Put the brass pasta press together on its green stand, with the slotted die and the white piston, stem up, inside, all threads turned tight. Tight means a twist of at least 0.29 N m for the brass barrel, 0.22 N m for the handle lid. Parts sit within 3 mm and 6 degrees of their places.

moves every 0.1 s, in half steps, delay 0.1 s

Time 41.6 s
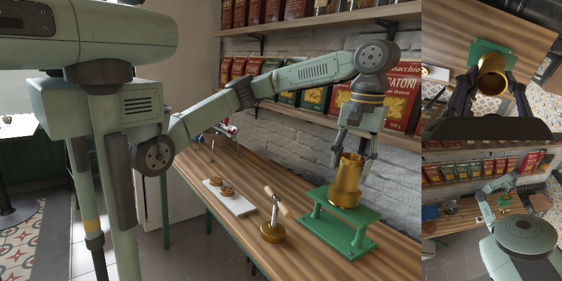C520 R587562380501600500564500423053e526528441

R497498499501604502500e497494499
R497498499500604500500e497494499
R497498499500592500500
R497498499500574500500
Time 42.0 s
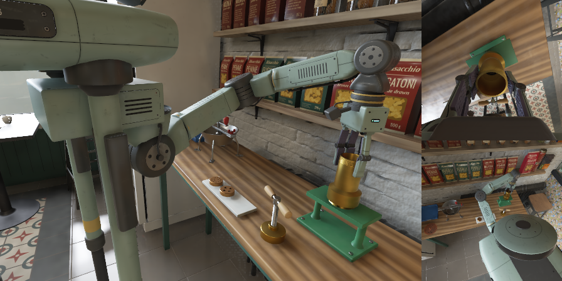C520 R587562380500600500502500400053e526527441

R497498499501542502500
hold
hold
R497498499500500500500
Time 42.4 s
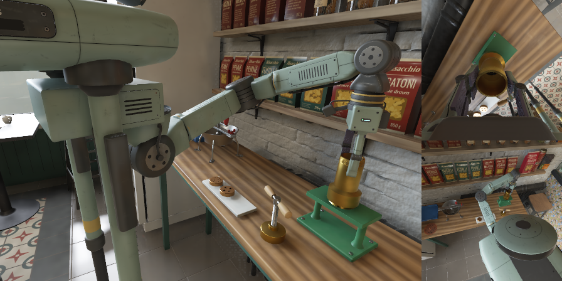C520 R587562380500600500459500409053e527529441

R500494500
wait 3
R500500500500500500512
hold
hold
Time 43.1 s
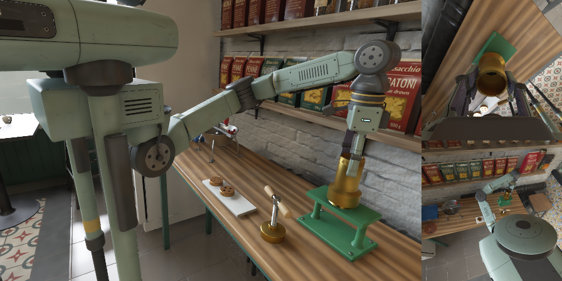C520 R587562380500600500459500409053e527530441

hold
R498500501
R497492499
R497484499
